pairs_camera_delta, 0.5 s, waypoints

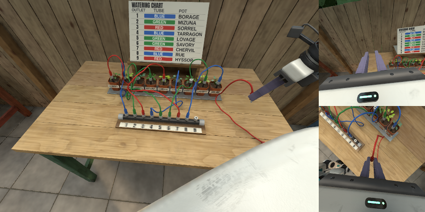R 348 -37 482, -23 45 87, 85 -35 40, 13. L -465 -259 311, -1 -47 88, 100 -1 0, 24. Base. Head -25 49. Camera 570, 0 -65 -76

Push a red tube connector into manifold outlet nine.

R: position x=-132 y=-7 z=+38 rotation rx=+18.4 ry=-19.3 rz=-5.4 grip=-13 | L: position x=+0 y=+0 z=+0 | base forward=+0 left=+0 turn_left=+0.0
